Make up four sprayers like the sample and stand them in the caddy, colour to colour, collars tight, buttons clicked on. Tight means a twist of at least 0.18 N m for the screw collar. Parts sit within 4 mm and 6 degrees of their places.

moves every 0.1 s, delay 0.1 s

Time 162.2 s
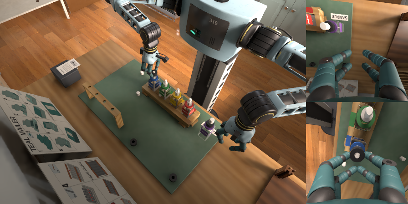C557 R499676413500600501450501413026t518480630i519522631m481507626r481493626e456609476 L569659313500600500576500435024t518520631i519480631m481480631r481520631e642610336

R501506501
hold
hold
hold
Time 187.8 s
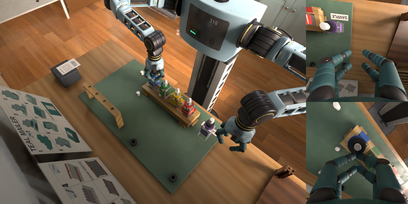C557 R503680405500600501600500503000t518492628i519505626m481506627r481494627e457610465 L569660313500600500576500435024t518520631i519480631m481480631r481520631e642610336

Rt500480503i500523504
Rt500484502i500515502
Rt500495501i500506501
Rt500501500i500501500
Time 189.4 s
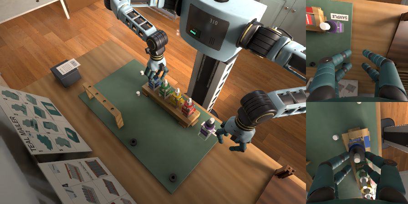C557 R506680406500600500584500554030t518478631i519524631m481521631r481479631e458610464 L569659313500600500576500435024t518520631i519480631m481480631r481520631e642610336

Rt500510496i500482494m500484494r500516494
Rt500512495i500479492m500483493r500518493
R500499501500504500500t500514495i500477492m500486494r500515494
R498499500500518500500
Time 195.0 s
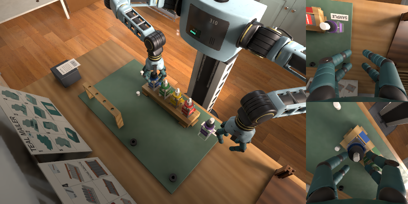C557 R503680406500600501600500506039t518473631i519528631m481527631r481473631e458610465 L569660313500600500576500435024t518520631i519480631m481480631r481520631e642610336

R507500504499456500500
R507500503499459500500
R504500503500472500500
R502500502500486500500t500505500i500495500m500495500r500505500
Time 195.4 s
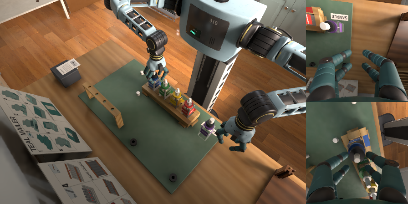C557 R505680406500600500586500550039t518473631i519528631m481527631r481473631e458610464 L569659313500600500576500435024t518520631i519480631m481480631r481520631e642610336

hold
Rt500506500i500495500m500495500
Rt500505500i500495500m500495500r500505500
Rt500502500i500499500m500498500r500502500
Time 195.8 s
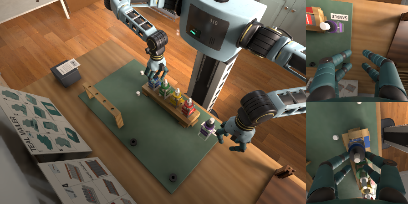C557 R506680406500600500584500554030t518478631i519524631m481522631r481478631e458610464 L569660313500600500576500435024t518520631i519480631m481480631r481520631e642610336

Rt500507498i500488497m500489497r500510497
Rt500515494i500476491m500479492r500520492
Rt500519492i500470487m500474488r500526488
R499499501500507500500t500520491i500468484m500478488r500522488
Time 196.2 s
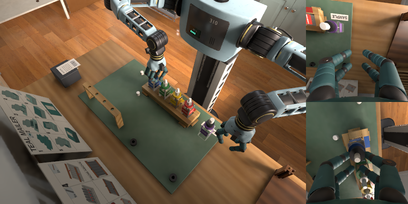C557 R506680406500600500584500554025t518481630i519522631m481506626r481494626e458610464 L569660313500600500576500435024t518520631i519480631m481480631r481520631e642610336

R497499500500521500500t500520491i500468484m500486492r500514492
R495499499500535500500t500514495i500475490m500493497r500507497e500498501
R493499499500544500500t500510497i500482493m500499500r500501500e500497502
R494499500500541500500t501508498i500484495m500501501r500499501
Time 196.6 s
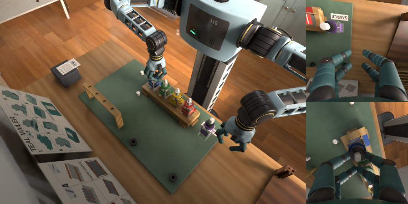C557 R504680406500600500596500527023t518481630i519521631m481506626r481494626e458610465 L569659313500600500576500435024t518520631i519480631m481480631r481520631e642610336

R496500501500528500500
Rt501509497i500483494m500498499r500502499
Rt500508497i500489495m500494497r500506497
Rt500510496i500488494m500491495r500509495
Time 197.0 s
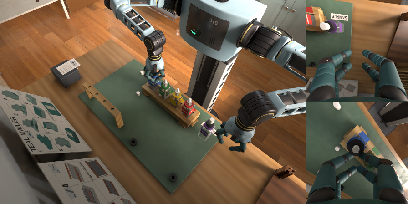C557 R503680406500600500600500503007t519487628i519510628m481506626r481493626e458610465 L569660313500600500576500435024t518520631i519480631m481480631r481520631e642610336

Rt500511495i500486493m500488493r500512494
R500500502t500509496i500485492m500486492r500514492
Rt500507496i500487492m500485491r500515491
Rt500500499i500496498m500494497r500506497
Rt500488503i500512504m500511503r500490503
Rt500481505i500523506m500521505r500479505
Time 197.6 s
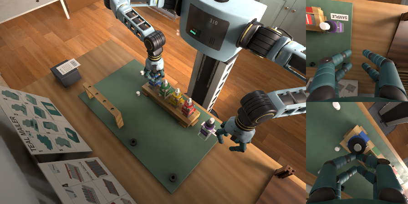C557 R503680405500600500600500503000t519492626i519504625m481505626r481494625e458610465 L569660313500600500576500435024t518520631i519480631m481480631r481520631e642610336

Rt500483504i500525506m500521505r500479505
Rt500489502i500523504
Rt500496501i500510502
Ri500502501
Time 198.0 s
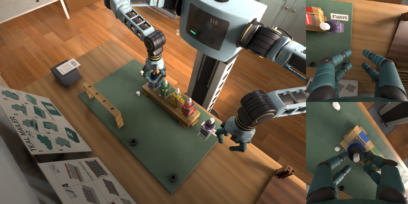C557 R503680406500600500600499503040t519473631i519528631m481526631r481474631e458610465 L569659313500600500576500435024t518520631i519480631m481480631r481520631e642610336

R500500501500497500500i500498500
R503500502500484500500
R505500502500469500500
R507500503499458500500
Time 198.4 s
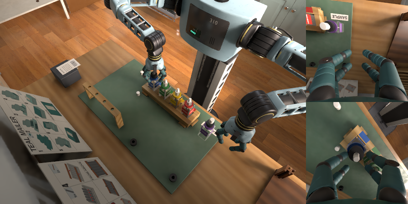C557 R504680406500600501599499511040t519472631i519528631m481527631r481473631e458610465 L569660313500600500576500435024t518520631i519480631m481480631r481520631e642610336

R507500503499456500500
R505499503499468500500
R503499503500482500500t500506500i500495500m500495500r500504500
R501499502
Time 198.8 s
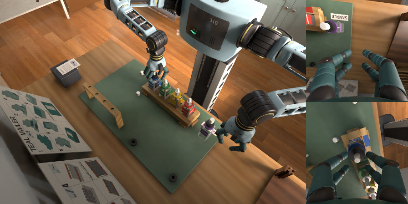C557 R505680406500600500586500551040t519472631i519528631m481527631r481473631e458610464 L569660313500600500576500435024t518520631i519480631m481480631r481520631e642610336

Rt500506500i500495500m500495500r500504500
Rt500505500i500495500m500495500r500504500
Rt500501500i500499500m500495500r500504500
Rr500504500
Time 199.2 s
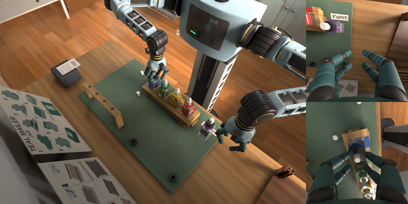C557 R506680406500600500584499554029t519478632i519524631m481521631r481477631e458610464 L569660313500600500576500435024t518520631i519480631m481480631r481520631e642610336

R500500501500503500500t500507498i500491498m500493498r500507499
R498500500500516500500t500516494i500477492m500480492r500519493
R495500499500531500500t500524489i500465483m500470483r500530484e500499501
R493500499500542500500t500524489i500463481m500472484r500528484e499497504
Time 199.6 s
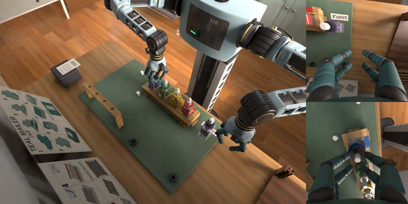C557 R505680406500600501586499550027t519480631i519523631m481513629r481485630e458610464 L569659313500600500576500435024t518520631i519480631m481480631r481520631e642610336

R493499500500544501500t500524489i500463480m500481488r500520488
R495499501500533501500m500482489r500519489
Rt501523490
hold
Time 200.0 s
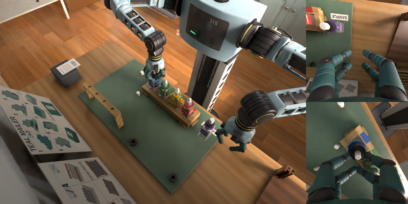C557 R503680405500600501600500507000t518494626i519506626m481504625r481494626e458610465 L569660313500600500576500435024t518520631i519480631m481480631r481520631e642610336

Rt500510497i500484492m500483491r500517491
Rt500511496m500482490r500518490
Rt500493504i500506504m500505504r500496503
Rt500491504i500507504m500507504r500495503
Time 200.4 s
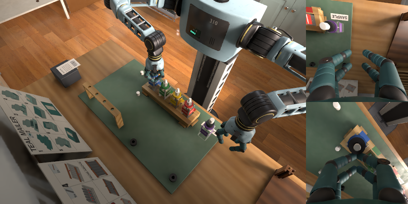C557 R503680405500600501600500502000t518494627i519506626m481505627r481493627e458609465 L569660313500600500576500435024t518520631i519480631m481480631r481520631e642610336

Rt500486504i500513504m500514504r500488504
Rt500483503i500518503m500518503r500483503
R500501502t500486501i500519503m500517502r500484502
Ri500518503m500512501
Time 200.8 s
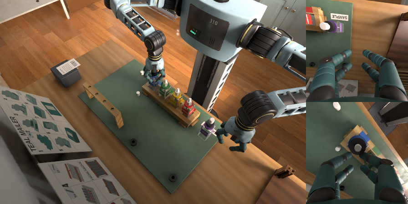C557 R503680406500600501600500502027t518477631i519520630m481521631r481478631e458610465 L569660313500600500576500435024t518520631i519480631m481480631r481520631e642610336

Ri500510501r500494500
Ri500503500
hold
R502500501499491500500
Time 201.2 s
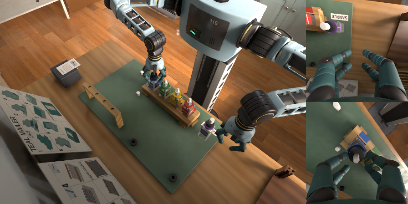C557 R503680406500600501600500503040t518473631i519529631m481527631r481473631e458610465 L569660313500600500576500435024t518520631i519480631m481480631r481520631e642610336

R504500502499476500500i500499500
R506500503500462500500
R507499504500455500500
R506499504500461500500
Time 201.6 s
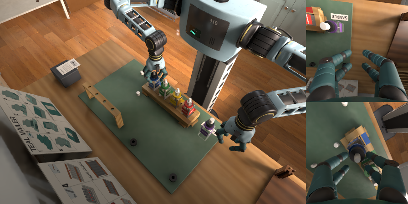C557 R505680406500600500594500534039t518472631i519528631m481527631r481472631e458610464 L569659313500600500576500435024t518520631i519480631m481480631r481520631e642610336

R504499503500475499500t500501500i500499500m500499500r500501500
R502500502t500505500i500495500m500495500r500505500
hold
Rt500505500i500495500m500495500r500505500
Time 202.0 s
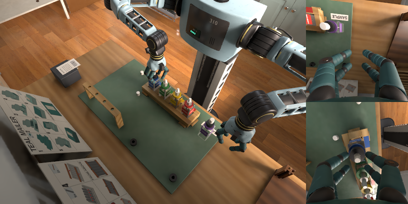C557 R506680406500600500584499554032t518476631i519525631m481524631r481476631e458610464 L569659313500600500576500435024t518520631i519480631m481480631r481520631e642610336

Rt500505500i500495500m500495500r500505500
Rt501500500i500499500m500498500r500502500
Rt500509497i500485495m500486495r500514496
Rt500518493i500472488m500474488r500525489
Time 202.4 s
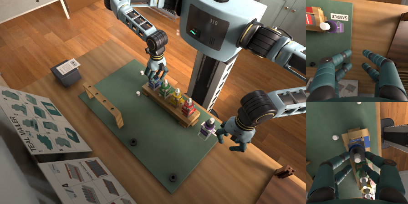C557 R506680406501600500584499554029t519478631i519523631m481519631r481481630e458610464 L569660313500600500576500435024t518520631i519480631m481480631r481520631e642610336

Rt500523490i500465483m500469483r500531484
R499499501500509501500t500523490i500466483m500478487
R497499500500524501500t500525489i500463481m500482489r500519489
R494499499500538501500m500482490e500497501
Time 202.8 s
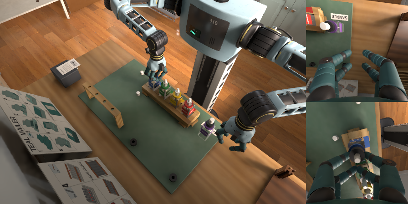C557 R505680406500600500588500547025t518480630i519521631m481505625r481494626e458610464 L569659313500600500576500435024t518520631i519480631m481480631r481520631e642610336

R493499499500545500500e500498502
R493500500500539500500t500515494i500475486m500479489r500521488e500499502
R494500503500525500500i500479488m500479488e500499502
L499498503500500500500
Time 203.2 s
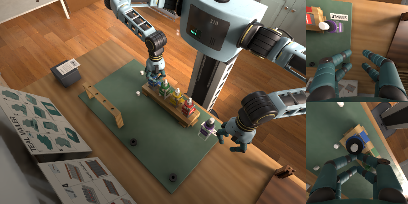C557 R504680405500600500600500507000t518495626i519505626m481504626r481494627e458610465 L569660313500600500576500435024t518520631i519480631m481480631r481520631e642610336

Rt501494504i500503503m500503503r500498502
Rt501501501i500492497m500492497r500509497
Rt501494503i500502502m500503502r500498502 L500499502
Rt501497502i500499500m500499500r500502500
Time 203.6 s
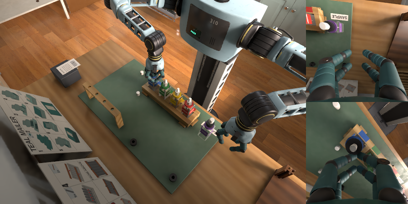C557 R503680405500600500600500503000t518494627i519508629m481507628r481493629e458609465 L569660313500600500576500435024t518520631i519480631m481480631r481520631e642610336

Rt501492503i500505502m500505502r500496501
Rt501484503i500514502m500514502r500487502
Rt501479503i500519502m500520502r500481502
Rt501479503r500483501
Rt500485502r500489501
Rt500495500
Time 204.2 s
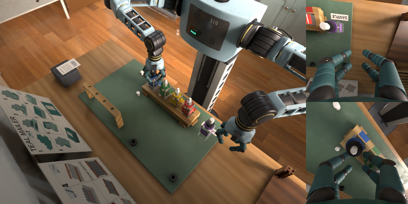C557 R503680406500600500600500503035t519473631i519525631m481524631r481476631e457610465 L569659313500600500576500435024t518520631i519480631m481480631r481520631e642610336

Rt500501500i500502500
R501500500500497500500
R503500501500484500500
R505500502499469500500
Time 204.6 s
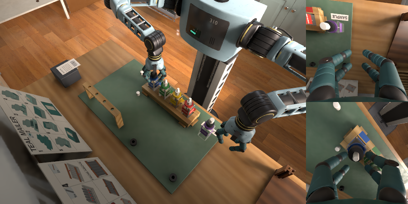C557 R503680406500600501600500505039t519472631i519527631m481527631r481472631e458610465 L569660313500600500576500435024t518520631i519480631m481480631r481520631e642610336

R507500504499458500500
R507500504500456500500
R505499503500468500500
R503499502500482500500t500505500i500495500m500496500r500506499
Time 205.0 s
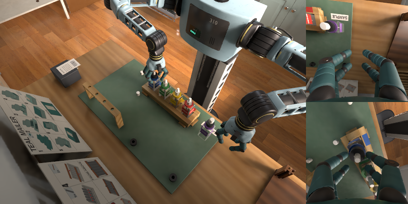C557 R505680406500600500589500545039t519472631i519527631m481527631r481472631e458610464 L569659313500600500576500435024t518520631i519480631m481480631r481520631e642610336

hold
Rt500505500m500496500r500505500
Rt500505500i500496500m500496500r500505500
Rt500502500i500501500m500496500r500504500
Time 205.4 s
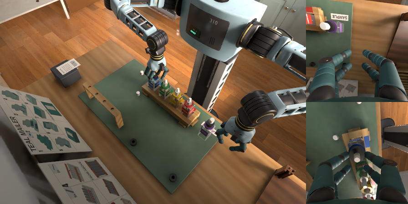C557 R506680406500600500584500554031t519477631i519524631m481523631r481478631e458610464 L569659313500600500576500435024t518520631i519480631m481480631r481520631e642610336

Rt500499500m500496500
Rt500506498i500490497m500493498r500508497
Rt500515494i500476491m500481492r500520491
Rt500524490i500465484m500470485r500530484
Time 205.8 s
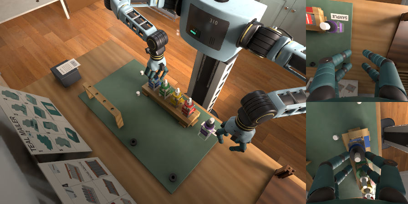C557 R506680406500600500584500554028t519479631i519523631m481517630r481484630e458610464 L569659313500600500576500435024t518520631i519480631m481480631r481520631e642610336

Rt500523490i500466483m500474486r500526486
R500500501500503500500t500523490i500465482m500482490r500517490
R498500500500516500500t500517494i500473489m500490496r500509496
R495500500500531500500t500510498i500483495m500499501r500501501
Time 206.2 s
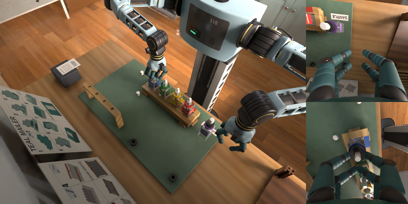C557 R506680406500600500585500553024t519481630i519521630m481506625r481496625e458610464 L569659313500600500576500435024t518520631i519480631m481480631r481520631e642610336

R493499499500542500500t500510497m500499500e500499502
R493499500500544500500t500513496i500479492m500495497r500505498e500496503
R495500501500532500500t500512496i500481493m500496498r500504498e500498502
R497500502500519500500
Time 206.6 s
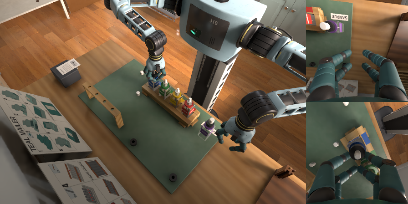C557 R504680406500600500599500513023t518481630i519520630m481507627r481494626e458610465 L569660313500600500576500435024t518520631i519480631m481480631r481520631e642610336

Rt500511496i500483493m500491496r500509496
Ri500490496m500490496r500510496
Ri500492497m500489495r500511495
R501500502t500507497i500492496m500488494r500511494
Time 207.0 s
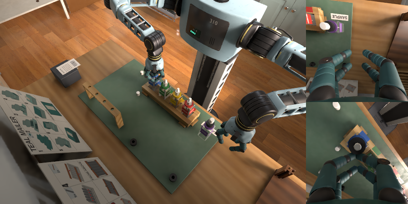C557 R503680406500600500600500502000t518492627i519504625m481507627r481495626e457610465 L569660313500600500576500435024t518520631i519480631m481480631r481520631e642610336

Rt500504499i500495498m500492496r500507496
Rt500494502i500507503m500504501r500495501
Rt500484503i500520505m500517503r500481504
Rt500481503i500523505m500520504r500478504
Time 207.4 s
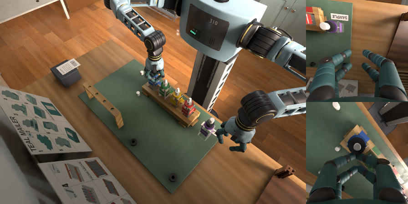C557 R503680406500600500600500502000t518489628i519505626m481508627r481493627e458610465 L569659313500600500576500435024t518520631i519480631m481480631r481520631e642610336

Ri500524504m500517503
Ri500518503
Ri500506501
Ri500500501
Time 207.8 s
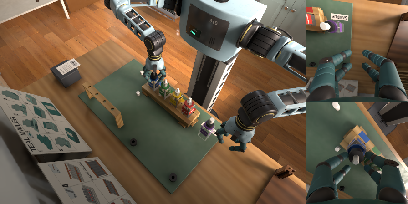C557 R503680406500600500600500502041t518473631i519530631m481526631r481474631e458610465 L569659313500600500576500435024t518520631i519480631m481480631r481520631e642610336

R501500501500490500500i500497500
R504500502500476500500
R506500503500462500500
R507499504499455500500
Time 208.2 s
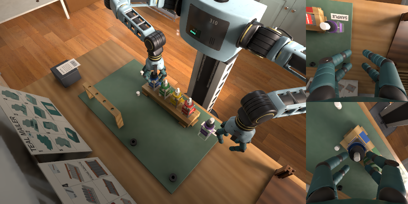C557 R503680406500600501599500511040t518472631i519528631m481527631r481473631e458610465 L569659313500600500576500435024t518520631i519480631m481480631r481520631e642610336

R506499503499461500500
R504499503500475500500t500501500i500498500m500499500
Rt500504500i500495500m500495500r500504500
R501500502500496500500i500495500
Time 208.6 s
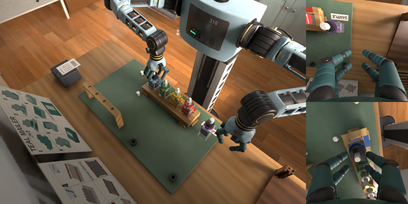C557 R505680406500600500585500552038t518473631i519527631m481527631r481473631e458610464 L569659313500600500576500435024t518520631i519480631m481480631r481520631e642610336

Rt500504500i500495500m500495500
R500500501t500504500i500495500m500496500r500504500
Rt500504500i500495499m500496500r500504500
Rt500499500i500500499m500496500r500505500
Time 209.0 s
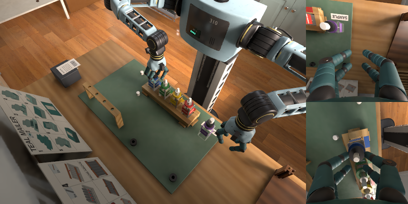C557 R506680407500600500584500554030t518477631i519523631m481522631r481477631e458610464 L569659313500600500576500435024t518520631i519480631m481480631r481520631e642610336

R499500500500510500500m500496500
R497500500500524500500m500496500r500504501e499497502
R494499499500538500500m500496500r500504500
R493499499500545500500i500501500m500501500r500504500
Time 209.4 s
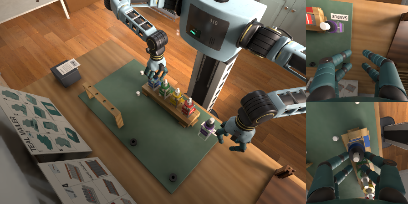C557 R505680406500600500591500542031t518476631i519523631m481517631r481482631e458610464 L569659313500600500576500435024t518520631i519480631m481480631r481520631e642610336

R494500500500539500500t500505499i500493499m500493498r500507498
R496500501500525500500t500515495i500479492m500480491r500519491
Rt500510500i500491500m500498500r500501500
Rt501506499i500490497m500494498r500507498
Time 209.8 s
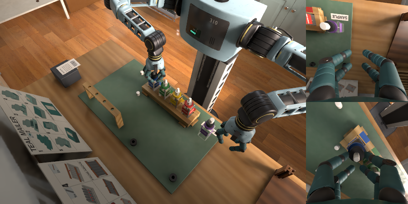C557 R503680406500600500600500504025t518479630i519520630m481507627r481493627e457610465 L569659313500600500576500435024t518520631i519480631m481480631r481520631e642610336

Rt501514494i500476490m500486492r500515492
Rt501522489i500465481m500474483r500527483
Rm500477485r500524484
Rt500523490i500465481m500476484r500525484
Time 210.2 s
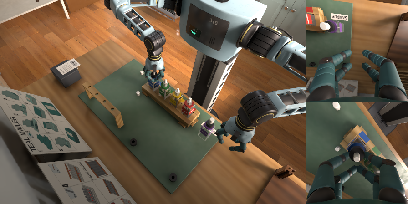C557 R503680406500600500600500503024t519480630i519520630m481505627r481495627e457610465 L569659313500600500576500435024t518520631i519480631m481480631r481520631e642610336

R499499502500507500500t500521491i500467483m500478486r500522486
R497499502500519500500t500520493i500469485m500479488r500521488
R496499502500529500500t500519493i500470486m500480489r500520488
R495500502500536501500t501518493m500481489r500519489
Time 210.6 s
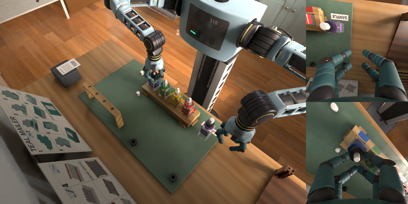C557 R502680406501600500599499488024t518480630i519520631m481506628r481495628e457610466 L569659313500600500576500435024t518520631i519480631m481480631r481520631e642610336

R495500502500531501500t501518493i500471487m500481489
Ri500472487m500482489r500518489
R499500502500510500500
Rt500504500i500493498m500488494r500511494
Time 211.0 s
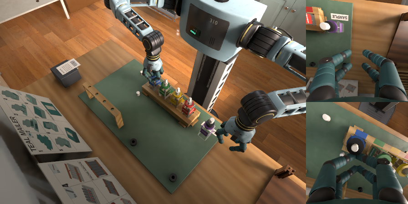C557 R501680406500600501593500463000t518493626i519500622m481506628r481495628e457611467 L569660313500600500576500435024t518520631i519480631m481480631r481520631e642610336

Rt500498503i500506505m500497499r500502499
Rt500494504i500512507m500503501r500496501
Ri500512506m500505502r500494502
Rt500493503i500510504m500505502
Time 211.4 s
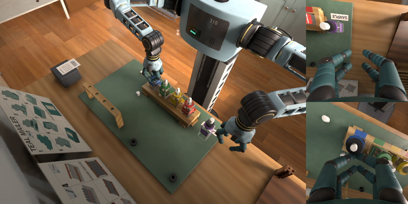C557 R501680406500600501592500461000t518491628i519506627m481507628r481493628e457610467 L569660313500600500576500435024t518520631i519480631m481480631r481520631e642610336

Rt501491502i500510502m500509502r500491502
Rt501486503i500514502m500514502r500486502
Rt501484502i500515501m500516501r500484501
Rt500485502i500511501
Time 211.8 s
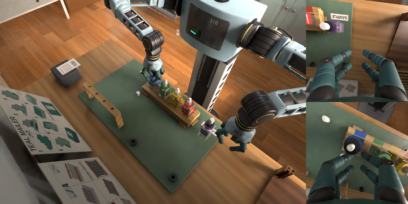C557 R501680406500600501592500461025t518480630i519521631m481521631r481479631e457610467 L569659313500600500576500435024t518520631i519480631m481480631r481520631e642610336

Rt500488501r500493500
Rt500496500
Rt500501500
R501499501499494500500
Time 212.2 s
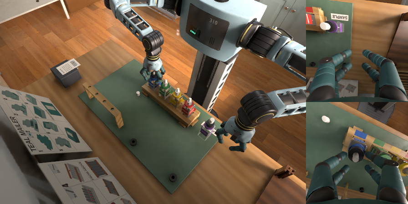C557 R501680406500600501592500462041t519470631i519527631m481527631r481473631e457611467 L569659313500600500576500435024t518520631i519480631m481480631r481520631e642610336

R503499501499480500500e501497498
R506499500500463500500
R509500501500446500500
R510500502500437500500
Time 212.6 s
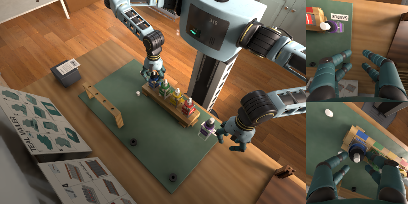C557 R503680406500600500600500492039t519472631i519527631m481527631r481473631e457610466 L569659313500600500576500435024t518520631i519480631m481480631r481520631e642610336

R510500503500438500500
R508499503500449500500
R505499503500467500500e501498497
Rt500505500i500495500m500495500r500505500e501498498
